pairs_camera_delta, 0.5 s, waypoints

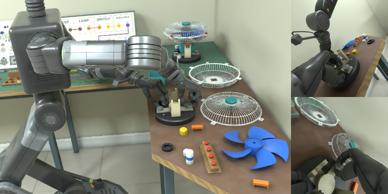R 182 28 1282, 7 88 47, 95 -20 25, 17, tips 14 31 124, 24 63 125, 6 63 125, -10 42 57, -22 41 51. L 64 26 1301, 51 85 7, -62 31 72, 29, tips 14 -25 124, 24 -69 125, 6 -69 126, -10 -40 66, -21 -39 60. Camera 688, -7 -88 -47

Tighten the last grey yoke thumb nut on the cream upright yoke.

R: position x=+1 y=+0 z=-1 rotation rx=+4.2 ry=+50.4 rz=+26.5 grip=-15 thumb thumb_x=+2 thumb_y=+19 thumb_z=-6 index index_x=-2 index_y=-9 index_z=-2 middle middle_x=+0 middle_y=-9 middle_z=-3 ring ring_x=+0 ring_y=+0 ring_z=+0 little little_x=+0 little_y=+0 little_z=+0 | L: position x=-1 y=+7 z=+4 rotation rx=+0.1 ry=-0.3 rz=+0.4 grip=+17 thumb thumb_x=+2 thumb_y=+18 thumb_z=+2 index index_x=+0 index_y=+0 index_z=+0 middle middle_x=+0 middle_y=+0 middle_z=+0 ring ring_x=+0 ring_y=+0 ring_z=-1 little little_x=+0 little_y=+0 little_z=+0
